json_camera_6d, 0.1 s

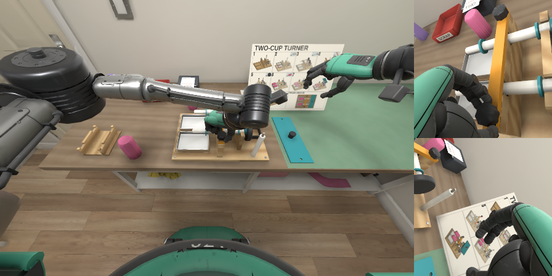R 353 -157 444, 6 24 97, -69 -69 22, 41, tips 15 19 124, 24 75 126, 6 75 126, -10 40 66, -22 39 60. L 51 -12 466, 1 62 78, 51 67 -54, 30, tips 15 -24 124, 24 -68 125, 6 -69 125, -10 -40 66, -21 -39 59. Base. Head 0 46. Camera 493, 0 -62 -78
{"right": {"position": [0.353, -0.157, 0.444], "rotation": [-0.719, 0.684, -0.124, -0.692, -0.687, 0.219], "gripper": 0.041, "thumb": [0.015, 0.019, 0.124], "index": [0.024, 0.075, 0.126], "middle": [0.006, 0.075, 0.126], "ring": [-0.010, 0.040, 0.066], "little": [-0.022, 0.039, 0.060]}, "left": {"position": [0.051, -0.012, 0.466], "rotation": [0.863, -0.405, 0.304, 0.506, 0.672, -0.541], "gripper": 0.030, "thumb": [0.015, -0.024, 0.124], "index": [0.024, -0.068, 0.125], "middle": [0.006, -0.069, 0.125], "ring": [-0.010, -0.040, 0.066], "little": [-0.021, -0.039, 0.059]}, "base": [0.000, 0.000, 0.000], "head": [0.000, 0.800]}

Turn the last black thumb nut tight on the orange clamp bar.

{"right": {"position": [0.352, -0.157, 0.443], "rotation": [-0.719, 0.684, -0.124, -0.692, -0.687, 0.219], "gripper": 0.041, "thumb": [0.015, 0.019, 0.124], "index": [0.024, 0.074, 0.125], "middle": [0.006, 0.075, 0.126], "ring": [-0.010, 0.040, 0.066], "little": [-0.021, 0.039, 0.060]}, "left": {"position": [0.050, -0.011, 0.466], "rotation": [0.833, -0.437, 0.339, 0.553, 0.650, -0.521], "gripper": 0.024, "thumb": [0.015, -0.028, 0.124], "index": [0.024, -0.066, 0.125], "middle": [0.006, -0.066, 0.125], "ring": [-0.010, -0.040, 0.066], "little": [-0.021, -0.039, 0.059]}, "base": [0.000, 0.000, 0.000], "head": [0.000, 0.799]}
